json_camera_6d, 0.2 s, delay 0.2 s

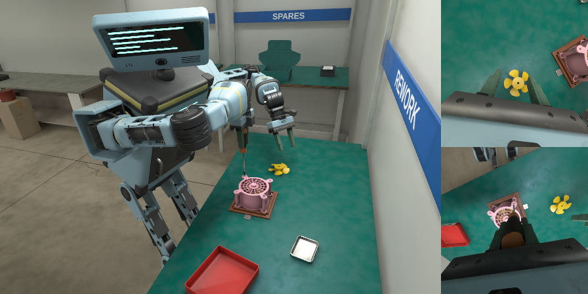R 87 -16 1085, 9 88 46, 48 -45 76, 30. L 291 -4 1261, 27 96 4, -89 27 -37, 55. Base. Camera 751, -6 -87 -49
{"right": {"position": [0.087, -0.016, 1.085], "rotation": [-0.874, -0.149, 0.463, 0.478, -0.445, 0.757], "gripper": 0.030}, "left": {"position": [0.291, -0.004, 1.261], "rotation": [0.364, -0.067, -0.929, -0.890, 0.269, -0.368], "gripper": 0.055}, "base": [0.000, 0.000, 0.000]}

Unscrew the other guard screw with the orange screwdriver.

{"right": {"position": [0.086, -0.016, 1.085], "rotation": [-0.117, -0.436, 0.893, 0.990, -0.120, 0.071], "gripper": 0.000}, "left": {"position": [0.291, -0.004, 1.261], "rotation": [0.365, -0.066, -0.929, -0.890, 0.269, -0.368], "gripper": 0.055}, "base": [0.000, 0.000, 0.000]}
